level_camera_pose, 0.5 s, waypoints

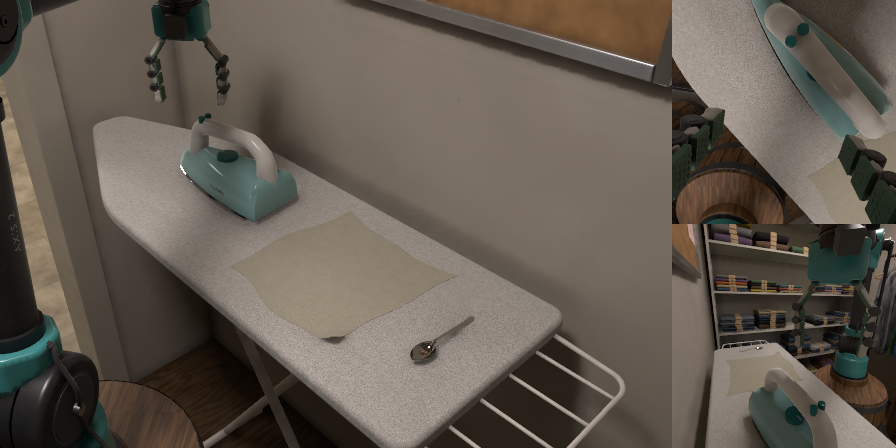R -250 473 1099, 0 100 0, 100 0 -9, 96. Camera 1569, 0 56 83, 100 0 0
R438618525500600500600500491096

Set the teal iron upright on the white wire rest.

R445621533500600499588500548089
